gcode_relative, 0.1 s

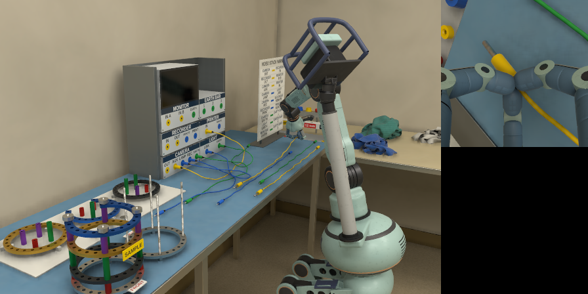R 320 -397 44, -2 -58 -81, 0 81 -58, 2, tips 0 -8 129, 9 3 132, -9 3 131. Base. Camera -363 1648 606, 47 -84 -28, -87 -49 0

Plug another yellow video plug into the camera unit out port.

G91 G1 X0.0 Y0.0 Z0.0 A0.0 B0.0 C0.0 S0.0
